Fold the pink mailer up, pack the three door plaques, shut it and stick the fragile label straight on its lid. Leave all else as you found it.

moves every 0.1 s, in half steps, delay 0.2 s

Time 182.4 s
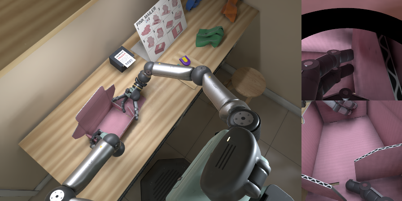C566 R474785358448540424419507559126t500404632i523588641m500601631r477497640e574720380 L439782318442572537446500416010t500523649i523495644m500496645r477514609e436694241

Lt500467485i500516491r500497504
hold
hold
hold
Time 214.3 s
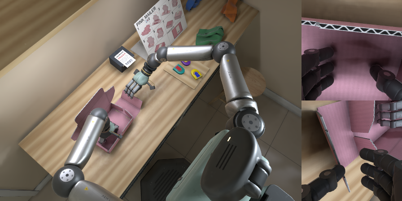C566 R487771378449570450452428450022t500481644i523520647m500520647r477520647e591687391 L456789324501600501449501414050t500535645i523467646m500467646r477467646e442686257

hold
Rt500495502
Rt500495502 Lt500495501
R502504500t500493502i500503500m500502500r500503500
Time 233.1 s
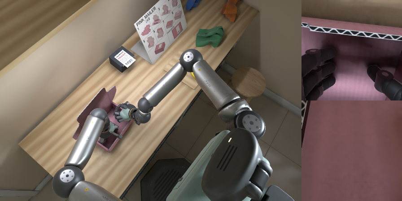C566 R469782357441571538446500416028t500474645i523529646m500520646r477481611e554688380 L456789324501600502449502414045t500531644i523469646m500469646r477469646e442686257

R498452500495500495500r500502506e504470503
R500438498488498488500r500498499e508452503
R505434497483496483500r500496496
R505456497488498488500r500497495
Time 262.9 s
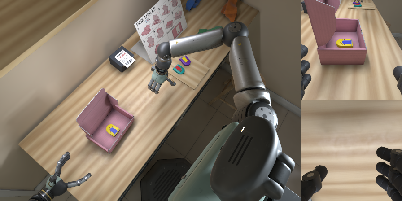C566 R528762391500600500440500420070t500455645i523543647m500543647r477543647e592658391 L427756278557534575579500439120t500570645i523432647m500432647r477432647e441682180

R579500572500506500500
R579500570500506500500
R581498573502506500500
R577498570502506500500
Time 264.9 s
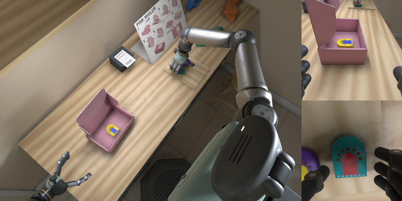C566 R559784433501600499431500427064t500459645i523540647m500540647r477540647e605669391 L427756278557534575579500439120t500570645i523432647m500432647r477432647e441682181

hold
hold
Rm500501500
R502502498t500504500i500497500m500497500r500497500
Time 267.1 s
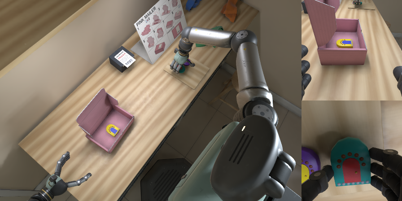C566 R560780433500600500431500427049t500466645i523532646m500533646r477533646e606669391 L427756278557534575579500439120t500570645i523432647m500432647r477432647e441682180

R500476498
hold
hold
hold
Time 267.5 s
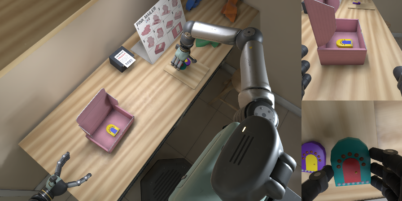C566 R560772432500600500431500427049t500466645i523532646m500533646r477533646e610665390 L427756278557534575579500439120t500570645i523432647m500432647r477432647e441682181

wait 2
R501498496
hold
R500498498
hold
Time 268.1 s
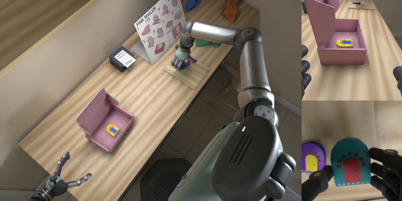C566 R560772432500600500431500427049t500466645i523532646m500533646r477533646e609665390 L427756278557534575579500439120t500570645i523432647m500432647r477432647e441682180

hold
R475474471
R449452444502496500500
R435452430502494500500e486478502
R434468424500494500500e471482503
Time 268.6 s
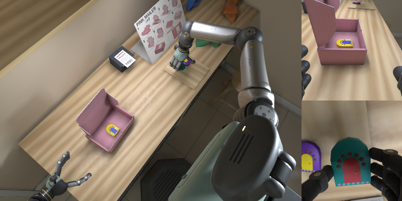C566 R556769429500600500432500427049t500466645i523531646m500533646r477533646e610664390 L427756278557534575579500439120t500570645i523432647m500432647r477432647e441682180

R432482423498494500500e462490506
R428492421498494500500e454496506
R432498421498494500500e450500506
R433498419500494502500e445502501
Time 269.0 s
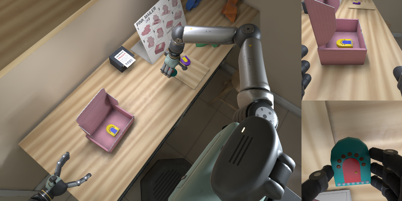C566 R541763412500600500435500424049t500466645i523531646m500533646r477533646e606660391 L427755277557534575579500439120t500570645i523432647m500432647r477432647e441682180

R432496421500494502500e441498500
R433496419500494500500
R431496419498494500500
R432498421498494500500
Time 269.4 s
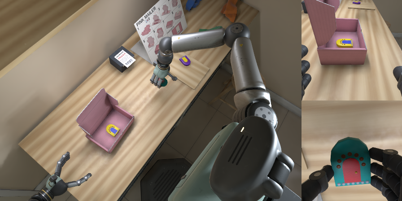C566 R526763395500600500439500421049t500466645i523531646m500533646r477533646e595660391 L427756278557534575579500439120t500570645i523432647m500432647r477432647e441682180

R432496421500494502500
R434498422500494502500e422500482
R433496419500494502500
R432496421500494502500
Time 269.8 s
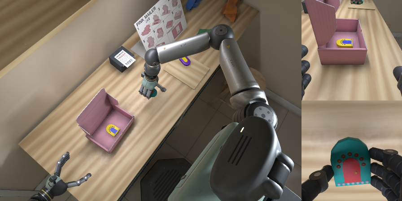C566 R511763378500600500442500418049t500466645i523531646m500533646r477533646e579661390 L427756278557534575579500439120t500570645i523432647m500432647r477432647e441682180

R433496419498494500500
R436498422498496500500
R437498418e418502457
R437498418e415484449
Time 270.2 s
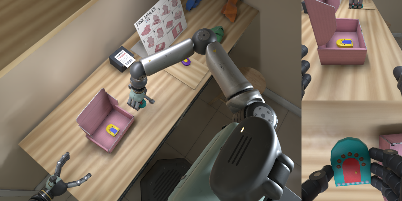C566 R496762361500600500446500416049t500466645i523531646m500533646r477533646e562662384 L427756277557534575579500439120t500570645i523432647m500432647r477432647e441682180

R439498420e416486443
R435500418
R429506429
R425516442
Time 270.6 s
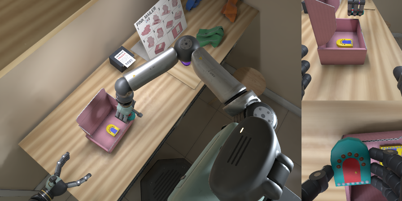C566 R481762343500600500446500416049t500466645i523531646m500533646r477533646e544660374 L427755277557534575579500439120t500570645i523432647m500432647r477432647e441682180

R418528459
R427546475
R451566488
R478578498
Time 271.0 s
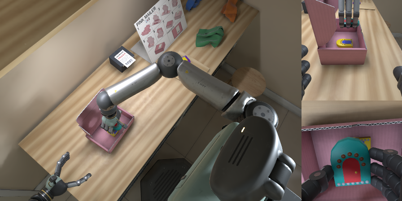C566 R464768332501600500446500416049t500466645i523531646m500533646r477533646e528665359 L427756277557534575579500439120t500570645i523432647m500432647r477432647e441682181

R495570503
R503548505
R504524503
hold
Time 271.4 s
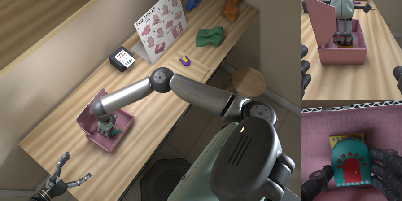C566 R458783331500600499446500416049t500466645i523531646m500533646r477533646e522675348 L427756278557534575579500439120t500570645i523432647m500432647r477432647e441681180

hold
Rr500488497
hold
hold
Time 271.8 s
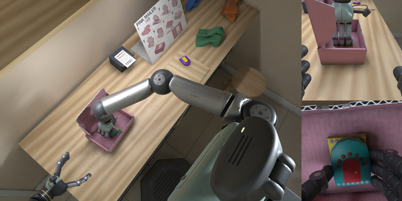C566 R458785331500600500446500416049t500466645i523531646m500533646r477533646e522678347 L427756277557534575579500439120t500570645i523432647m500432647r477432647e441681180

R506498503
hold
hold
hold
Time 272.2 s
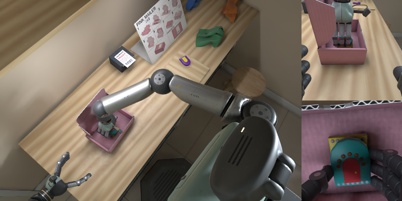C566 R458785332500600500446500416049t500466645i523531646m500532646r477533646e522678348 L427756277557534575579500439120t500570645i523432647m500432647r477432647e441681180

Rt500510498i500495499m500494499r500494499
Rt500501500i500499500m500499500r500499500
Rt500499500i500501500m500501500r500501500
hold
Rt500500499i500501500m500501500r500501500
Ri500501500m500501500r500501500
Rt500496500i500505500m500505500r500505500
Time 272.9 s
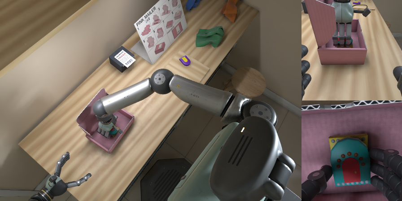C566 R459785332500600500446500416053t500464645i523533646m500534647r477534646e522678348 L427756277557534575579500439120t500570645i523432647m500432647r477432647e441681181

Rt500491500i500509500m500508500r500508500
Ri500509500m500508500
Rm500505500
Rt500498500
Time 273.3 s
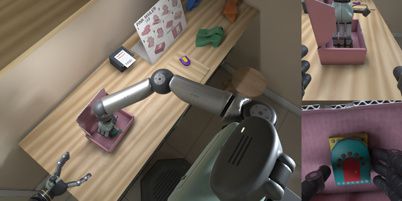C566 R459785332500600500446500416063t500459645i523539647m500540647r477540646e522677348 L427756277557534575579500439120t500570645i523432647m500432647r477432647e441681181

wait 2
R504498501
R504492501
R504480501
R511456496
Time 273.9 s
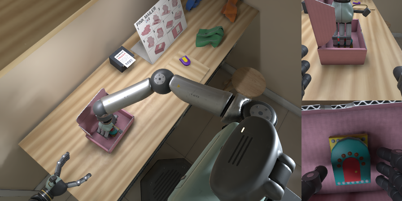C566 R459785332500600500446500416070t500456644i523543646m500543647r477542646e522677348 L427756277557534575579500439120t500570645i523432647m500432647r477432647e441681181

R524426490
R547414496
R571428510
R584452533e553464570
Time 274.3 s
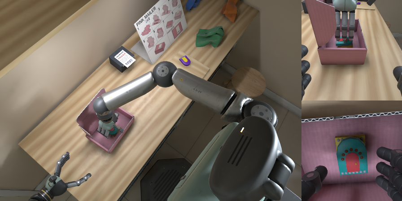C566 R462773331500600500446500416070t500456644i523543646m500543647r477542646e524672352 L427756277557534575579500439120t500570645i523432647m500432647r477432647e441681181

R584470555
R579484570500500498500
R573490582
R568494587
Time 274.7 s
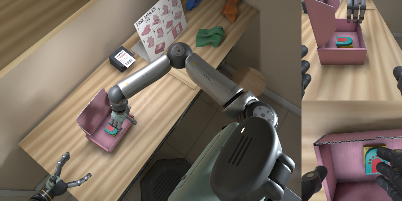C566 R479764339499600500446500416070t500456644i523543646m500543647r477542646e537663368 L427756277557534575579500439120t500570645i523432647m500432647r477432647e441682180

R568496587e571486545
R571496583500504500500
R573496582500508500500
R577500582500510500500
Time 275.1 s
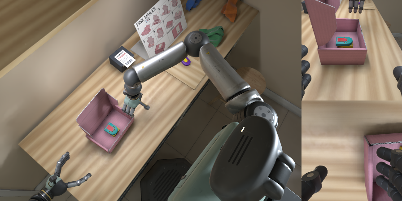C566 R493763358500600500446500416070t500456644i523543646m500543647r477542646e554661380 L427756278557534575579500439120t500570645i523432647m500432647r477432647e441682180

R578500578500510500500
R576500576500510498500
R576498576500510498500e572492517
R578498578500510500500e577492513
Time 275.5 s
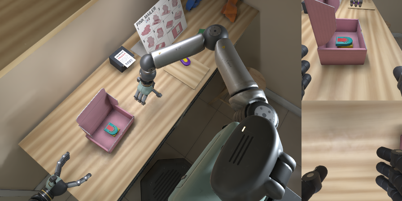C566 R509763375500600500440500420070t500456644i523543646m500543647r477542646e573660388 L427756278557534575579500439120t500570645i523432647m500432647r477432647e441682181

R576498576500510500500e570496508
R580500579500510500500e566498503
R576498578502510500500
R578498576502510500500
